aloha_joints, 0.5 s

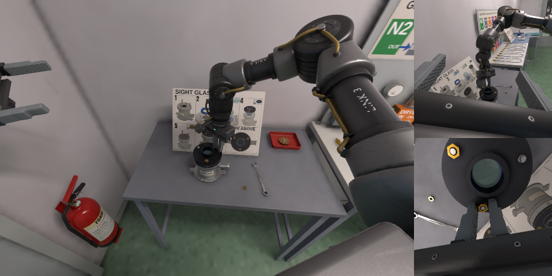R joints 109 23 -127 92 -60 17 -136, 569 -233 139, 0 0 -100, 91 41 0, 18. L joints 64 41 -23 92 -63 41 -131, 555 181 476, 0 -100 4, -94 -1 -34, 110. Torso joints 758. Base. Camera 129 -28 640, 69 -25 -68, -34 -94 0
[1.125, 0.723, -0.400, 1.614, -1.092, 0.720, -2.287, 1.00, 1.909, 0.405, -2.220, 1.611, -1.049, 0.290, -2.381, 0.17, 0.758, 0.000, 0.000, 0.000]

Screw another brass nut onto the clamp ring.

[1.124, 0.723, -0.399, 1.615, -1.092, 0.720, -2.287, 1.00, 1.909, 0.405, -2.220, 1.612, -1.050, 0.290, -2.378, 0.07, 0.758, 0.000, 0.000, 0.000]
